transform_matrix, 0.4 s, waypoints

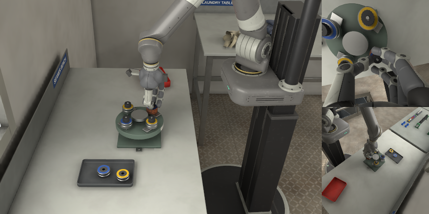R 483 90 135, -2 -7 -100, -32 -94 7, 20, tips 0 -17 173, 30 -2 170, 0 27 179, -30 -2 170. Camera 548 1300 949, -7 -82 -57, -100 7 2
matrix: 0.947 -0.321 -0.024 0.483 -0.322 -0.944 -0.068 0.090 -0.001 0.072 -0.997 0.135; gripper: 0.020; thumb: 0.000 -0.017 0.173; index: 0.030 -0.002 0.170; middle: 0.000 0.027 0.179; ring: -0.030 -0.002 0.170

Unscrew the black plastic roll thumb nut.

matrix: 0.835 0.549 0.039 0.480 0.550 -0.833 -0.057 0.085 0.001 0.069 -0.998 0.136; gripper: 0.005; thumb: 0.000 0.013 0.157; middle: 0.000 -0.007 0.166
